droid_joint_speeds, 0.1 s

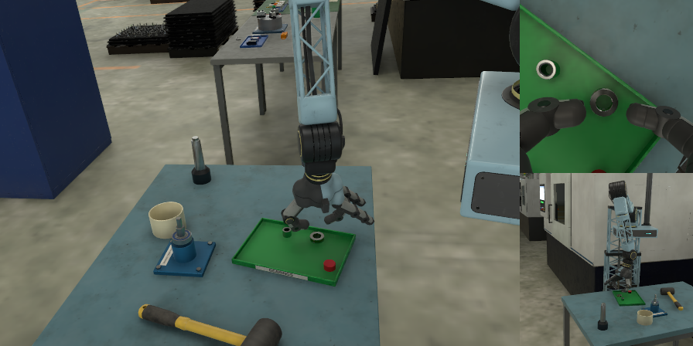R joints 25 63 14 131 45 -35 83, 497 -149 900, 14 -26 -96, -82 -56 4, 38, tips 0 -32 158, 30 125 157, 0 30 160, -30 124 157. Torso joints 780. Camera 170 774 1591, 40 -78 -48, -91 -41 -9

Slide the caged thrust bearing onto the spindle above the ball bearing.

[0.02, 0.16, 0.00, -0.10, -0.07, -0.06, 0.03, 0.75, 0.000, 0.000, 0.000, 0.000, 0.000, 0.000, 0.000, 0.000, 0.000, 0.000, 0.000, 0.000, 0.001]
